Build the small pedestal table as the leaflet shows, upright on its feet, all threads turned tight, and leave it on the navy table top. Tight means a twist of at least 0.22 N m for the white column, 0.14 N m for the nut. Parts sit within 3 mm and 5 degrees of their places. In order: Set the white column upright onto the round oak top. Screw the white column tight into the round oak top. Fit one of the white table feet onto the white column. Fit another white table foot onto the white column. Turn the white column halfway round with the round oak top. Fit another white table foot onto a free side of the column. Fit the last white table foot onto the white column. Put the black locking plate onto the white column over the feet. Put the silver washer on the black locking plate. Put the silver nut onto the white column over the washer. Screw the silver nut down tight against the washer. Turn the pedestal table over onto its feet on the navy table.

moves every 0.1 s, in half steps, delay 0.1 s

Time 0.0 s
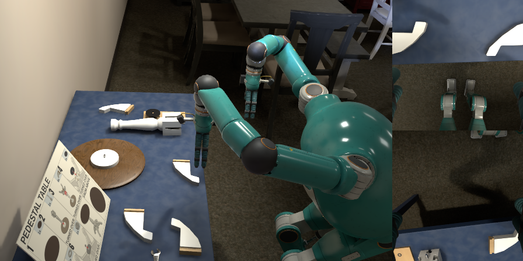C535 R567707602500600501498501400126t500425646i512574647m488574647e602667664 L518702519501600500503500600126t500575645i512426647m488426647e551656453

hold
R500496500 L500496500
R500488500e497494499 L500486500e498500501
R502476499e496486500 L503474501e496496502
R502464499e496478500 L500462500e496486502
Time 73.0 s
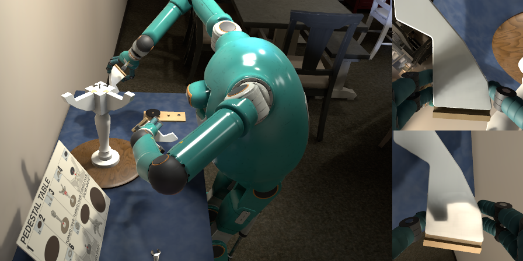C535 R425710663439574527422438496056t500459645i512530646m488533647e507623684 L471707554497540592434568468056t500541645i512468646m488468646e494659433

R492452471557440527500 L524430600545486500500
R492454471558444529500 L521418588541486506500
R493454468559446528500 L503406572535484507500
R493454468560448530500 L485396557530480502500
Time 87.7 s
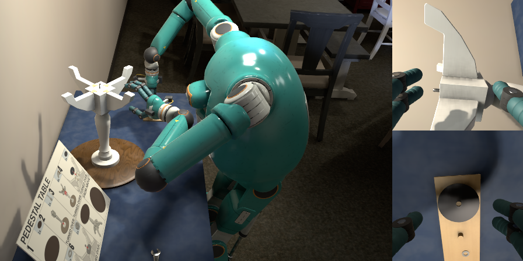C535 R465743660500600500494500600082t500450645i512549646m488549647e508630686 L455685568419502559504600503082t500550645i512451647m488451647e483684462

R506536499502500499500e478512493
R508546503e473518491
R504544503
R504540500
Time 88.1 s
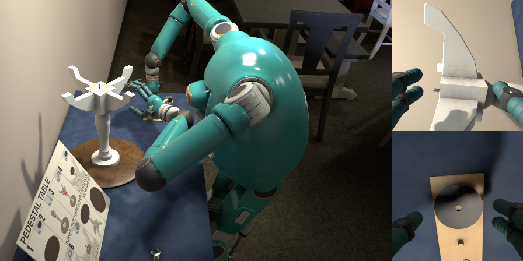C535 R467751660501600501494499600082t500450645i512549646m488549647e504633685 L455686568419502559504600503082t500550645i512451647m488451647e483684462

R500528500501502502500
R501520502
R500512500
hold
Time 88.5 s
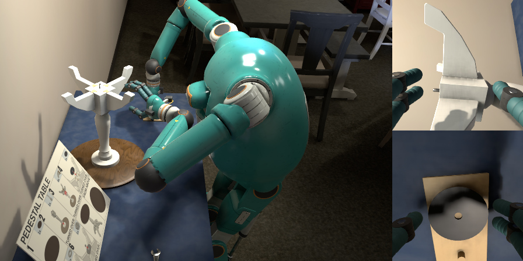C535 R467757660500600501495499600082t500450645i512549646m488549647e501637684 L455685568419502559504600503082t500550645i512451647m488451647e482684462

hold
hold
R501500502500498500500t500508500i500491500m500492500
Rt500512500i500488500m500488500
Rm500489500
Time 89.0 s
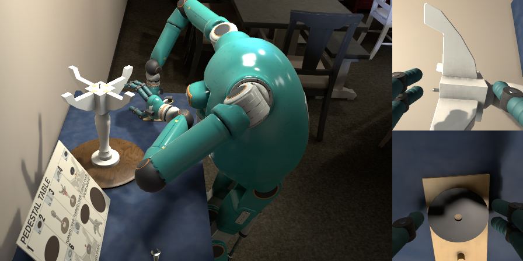C535 R467758660500600501494499600074t500454645i512545646m488545647e501638684 L455685568419502559504600503082t500550645i512451647m488451647e482684462

Rt500506500i500495500m500495500
Rt500501500i500499500m500499500
Rt500504500i500496500m500497500
hold
Rt500506499i500495499m500496499
R500494500t500506499 L500504500498500501500
R500470500m500496499 L506526499492502502500
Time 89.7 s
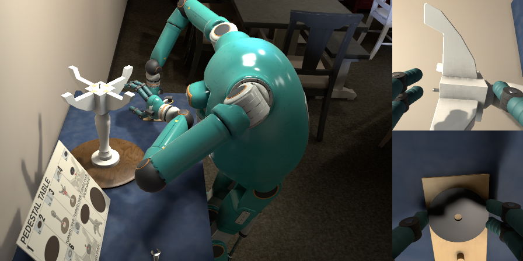C535 R467758660500600501494499600064t500459646i512539647m488539647e501637684 L455685568419502559504600503082t500550645i512451647m488451647e482684462

R497442495i500495500m500496500 L512552501485502501500e508506498
R484418477499502503500 L517578498478502500500e509510500
R467404458497504504500 L519598493470502498500e513514498
R452404441496504502500 L510606477465500489500e509508491
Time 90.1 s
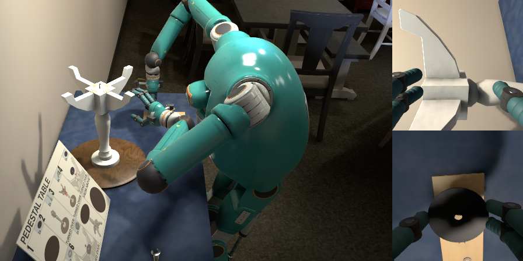C535 R465746658499600501494499600063t500459645i512539646m488539647e506631686 L457696568420507559503600492082t500550645i512451647m488451647e484686461

R442408431497504504500 L497600459465494480500e503492485
R440412427496504505500 L479586437467486465500e494472476
R438410428496504506500 L467564418467480454500e486450469
R440410427496504506500 L468546406466478443500e479428464
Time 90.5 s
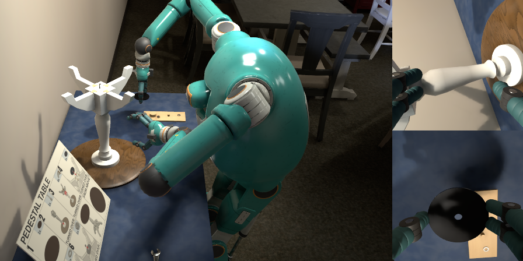C535 R453725644496600498497502600063t500459645i512539647m488539647e504625684 L456719559421534551519593467082t500550645i512451647m488451647e485685458

R442408426496504505500 L473530395466476439500e479408459
R446406431497504504500 L485516388467482440500e487396453
R447402433497504504500 L500508386469490444500e502394447
R449402432497502504500 L511502386474496450500e520402443
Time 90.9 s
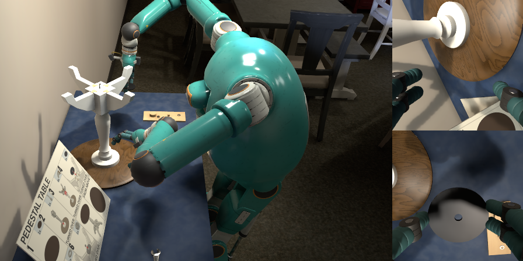C535 R441705628492600496500504600063t500459645i512539647m488539647e496620678 L451727536439575525560565453082t500550645i512451647m488451647e482666448

R453400430497500504500 L518494387480500456500
R457404425498496501500 L527490385485502458500
R461408419498494501500 L532484387490502463500
R473414408500492500500e456464437 L534480391493500468500
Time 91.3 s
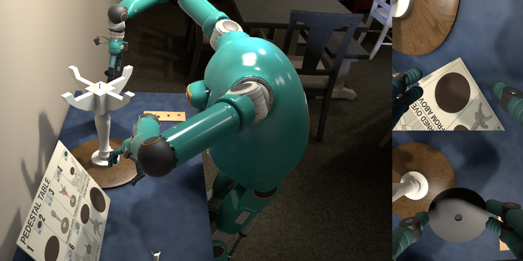C535 R429681611490599494499506600063t500459645i512539647m488539647e484613665 L456726507471595511578530445082t500550645i512451647m488451647e493642431

R489422400502490499500e455462426 L535482392492498471500
R512436393504488495500e460462422 L534486395490498471500
R535456390507488492500 L531492403489498474500
R551476397508486489500 L525494422490498480500
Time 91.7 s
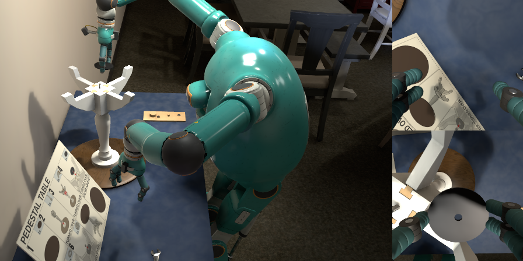C535 R428665588493600495491504600063t500459645i512539647m488539647e475605648 L464722484492600504583509445082t500550645i512451647m488451647e507633423

R555498414508486489500 L517496446494498488500
R538526447505492493500 L510498472496500493500
R517542480 L503500492
R504532498
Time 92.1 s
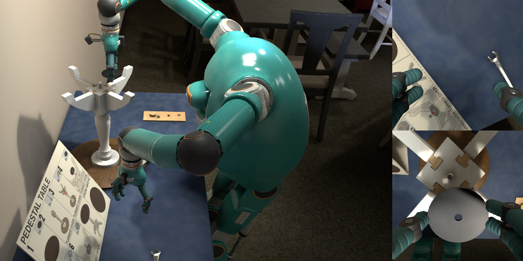C535 R438667572500600500484500599063t500459645i512539647m488539647e470605639 L468721473500600501583500445082t500550645i512451647m488451647e511632421

hold
R500500500
hold
R496500500
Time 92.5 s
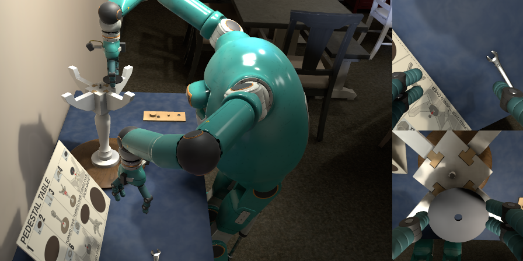C535 R438670572500600500484500599063t500459645i512539647m488539647e470605639 L467721474500600500583500445082t500550645i512451647m488451647e511632421

R479504495
R462508488503498501500
R454510485e485508467
R457510486501500502500e487508471
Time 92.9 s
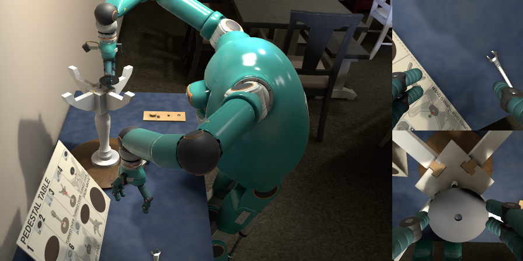C535 R434671571500600500483500599063t500459645i512539647m488539647e468607636 L467721474500600500583500445082t500550645i512451647m488451647e511632421

R471508492e493504481
R486508498
R495502498
hold
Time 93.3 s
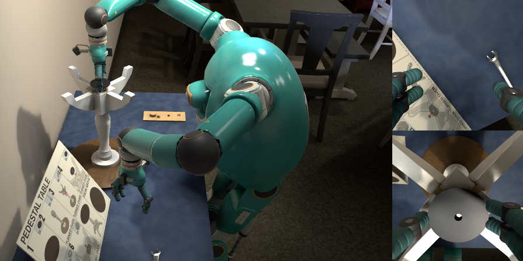C535 R427673569500600501483499599063t500459645i512539647m488539647e466608631 L467722474500600500583500445082t500550645i512451647m488451647e511632421

R500504500
R500506500
R501508502
R500510500
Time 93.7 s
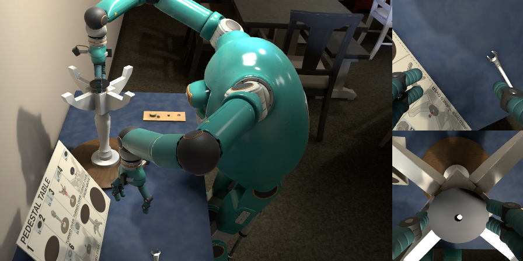C535 R427674569499600501483499599063t500459645i512539647m488539647e466608631 L467721474500600500583500445082t500550645i512451647m488451647e511631421

R500510500
R500506500
R500504500
hold
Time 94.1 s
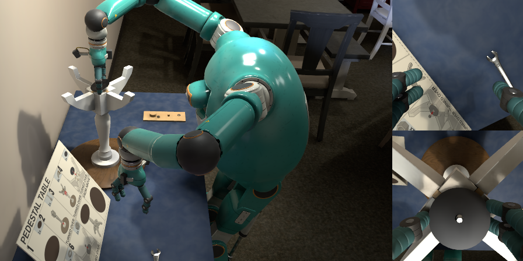C535 R427676569499600501483499599062t500460645i512540647m488537647e466609632 L467721474500600500583500445082t500550645i512451647m488451647e511632421

hold
Rt500502501i500496500m500499500
Rt500495502i500505502m500506501
Rt500479504i500515503m500523503
Rt500471501i500528500m500528501
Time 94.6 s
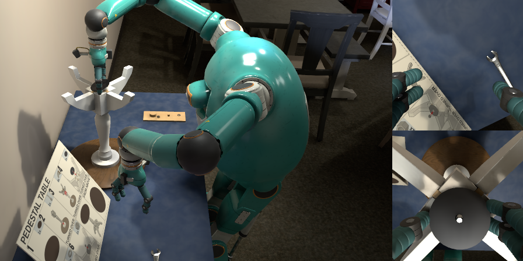C535 R427675569499600500483500599063t500460646i512541647m488539647e466609632 L468721474500600500583500445082t500550645i512451647m488451647e511632421

Rt500469498i500528498m500528498
Rt500484497
Rt500492498m500509498
Rt500496499
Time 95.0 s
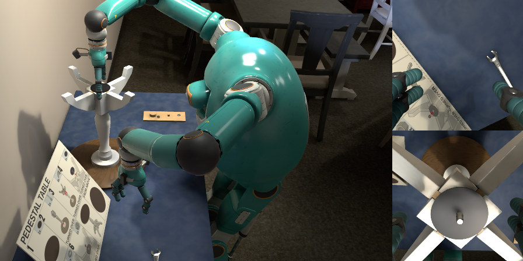C535 R427676569499600501483499599126t500428646i512572647m488572647e466609632 L467722474500600500583500445082t500550645i512451647m488451647e511632421

Rt500496499
R500492500t500507500i500495500m500494500
R500466500t500512500i500489500m500488500
R499442512498502501500t500511500i500489500m500489500
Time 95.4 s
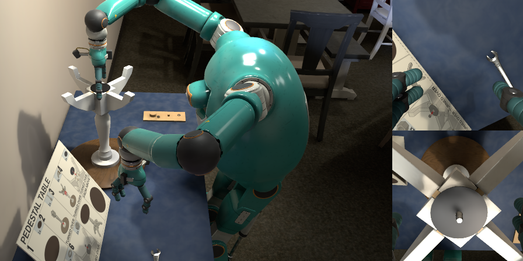C535 R427675569499600501483499599126t500426646i512572647m488572647e466609631 L467721474500600500583500445082t500550645i512451647m488451647e511632421

R497438542492504502500t500509499i500490499m500490499
R495456574487508500500t500507499i500490499m500489499
R495494604483510502500t500506500i500489500m500489500
R498532618481512503500t500506500i500488500m500488500e553526617
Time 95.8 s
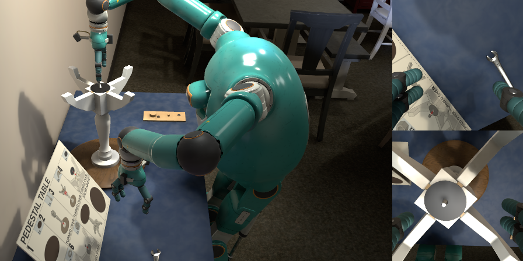C535 R427663578498600495487504599099t500441646i512557647m488557647e471605641 L468721473500600500583500445082t500550645i512451647m488451647e511631421

R503552620482512505500t500507500i500488497m500487496e561530610
R511560613487512505500t500507500i500488493m500488492
R516566606491510505500t500508500i500487486m500487485
R522576599495510503500t500508498i500488487m500489488
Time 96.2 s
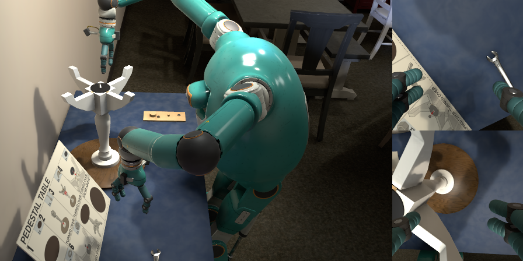C535 R428675606493598483497517598073t500449646i512540642m488539641e487614669 L467721474500600500583500445082t500550645i512451647m488451647e511632421

R531584592496508502500t500509494i500489491m500489492
R541588585501504502500t500509490i500490496m500490497
R554588574t500511487i500494499m500494499
R562588565504500500500t500511489i500495500m500495500
